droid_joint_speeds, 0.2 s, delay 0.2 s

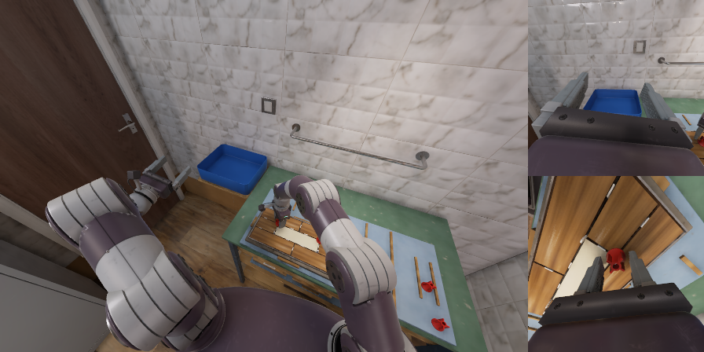R joints -27 49 26 66 0 39 84, 490 31 68, 0 0 -100, 84 54 0, 46. L joints 60 -5 61 89 -70 -82 -160, 443 431 400, 98 -16 7, -14 -97 -21, 94. Torso joints 766. Base. Camera 23 18 826, 70 14 -70, 19 -98 0

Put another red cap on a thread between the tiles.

[0.20, -0.59, 0.23, 0.57, 0.00, -0.22, -0.50, 0.44, 0.00, -0.01, 0.00, 0.01, 0.00, 0.00, 0.00, 0.00, 0.000, 0.000, 0.000, 0.00]
